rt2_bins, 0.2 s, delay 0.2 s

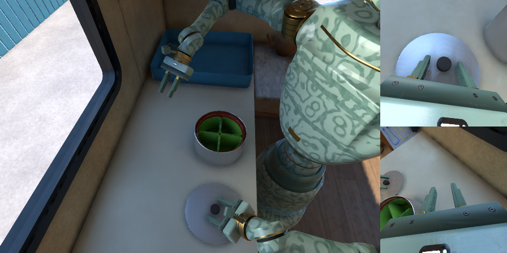R 534 -306 208, 66 38 -65, 51 -86 0, 34. L 511 114 31, 37 -67 -65, -87 -49 1, 60. Base. Camera 635 270 756, -19 -57 -80, -93 36 -3

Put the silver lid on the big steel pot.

0 128 128 128 128 128 128 176 127 128 128 128 128 128 194 128 128 128
